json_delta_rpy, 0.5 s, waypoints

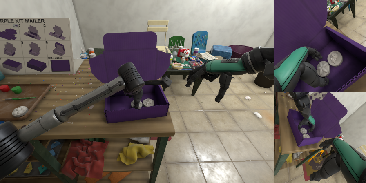R 534 -241 928, 8 12 -99, 67 73 14, 88, tips 15 -5 124, 24 98 126, 6 98 125, -10 40 66, -22 39 60. L 590 -13 820, 1 1 -100, -100 4 -1, 62, tips 15 -8 124, 24 -85 126, 6 -85 125, -10 -41 63, -22 -39 58. Base. Head -2 26. Camera 199 -3 1204, 77 -3 -64, -3 -100 1

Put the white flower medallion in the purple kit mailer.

{"right": {"position": {"x": 0.5, "y": 0.0, "z": -0.8}, "rotation": {"roll": -0.1, "pitch": 0.0, "yaw": 0.8}, "thumb": {"thumb_x": 0.0, "thumb_y": 0.4, "thumb_z": 0.3}, "index": {"index_x": -0.1, "index_y": -0.3, "index_z": 0.0}, "middle": {"middle_x": 0.0, "middle_y": -0.3, "middle_z": 0.0}, "ring": {"ring_x": 0.3, "ring_y": 0.0, "ring_z": -1.4}, "little": {"little_x": 0.8, "little_y": 0.0, "little_z": -1.3}}, "left": {"position": {"x": 0.5, "y": 20.0, "z": 90.0}, "thumb": {"thumb_x": -0.4, "thumb_y": -0.2, "thumb_z": 0.0}, "index": {"index_x": 0.0, "index_y": -0.7, "index_z": 0.0}, "middle": {"middle_x": 0.0, "middle_y": -0.3, "middle_z": 0.0}, "ring": {"ring_x": 0.0, "ring_y": 1.0, "ring_z": 2.4}, "little": {"little_x": 0.1, "little_y": -0.2, "little_z": 1.6}}, "base": {"forward": 0.1, "left": -0.2, "turn_left": 0.0}}
